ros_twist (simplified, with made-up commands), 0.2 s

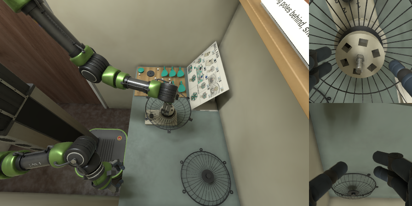R 375 -240 207, 34 7 -94, -21 98 -1, 34, tips 0 -26 146, 12 25 146, -12 25 147. L 595 126 170, -1 -2 -100, 38 92 -3, 77, tips 0 47 146, 12 -46 147, -12 -46 147. Base. Camera 521 -272 877, -1 51 -86, 100 3 0

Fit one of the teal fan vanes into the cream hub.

right_twist: {linear: {x: 0.000, y: 0.000, z: 0.000}, angular: {x: 0.00, y: 0.00, z: 0.00}}
right_gripper: {position: 0.034}
right_thumb: {thumb_x: 0.000, thumb_y: 0.000, thumb_z: 0.000}
right_index: {index_x: 0.000, index_y: 0.000, index_z: 0.000}
right_middle: {middle_x: 0.000, middle_y: 0.000, middle_z: 0.000}
left_twist: {linear: {x: 0.000, y: 0.000, z: 0.005}, angular: {x: 0.00, y: 0.00, z: 0.00}}
left_gripper: {position: 0.076}
left_thumb: {thumb_x: 0.000, thumb_y: 0.000, thumb_z: 0.000}
left_index: {index_x: 0.000, index_y: 0.000, index_z: 0.000}
left_middle: {middle_x: 0.000, middle_y: 0.000, middle_z: 0.000}
cmd_vel: {linear: {x: 0.000, y: 0.000}, angular: {z: 0.00}}
